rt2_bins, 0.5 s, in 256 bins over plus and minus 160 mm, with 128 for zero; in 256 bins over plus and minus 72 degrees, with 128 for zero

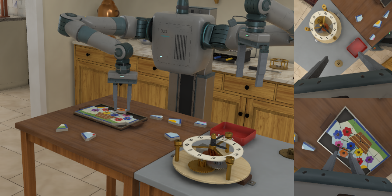R 496 -50 44, 0 0 -100, 48 -88 0, 47. L 529 524 283, 0 0 -100, -67 -74 0, 125. Base. Camera 1874 923 607, -82 -50 -29, -53 85 4

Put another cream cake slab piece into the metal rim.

0 127 128 123 128 128 129 171 128 128 128 128 128 128 5 128 128 128
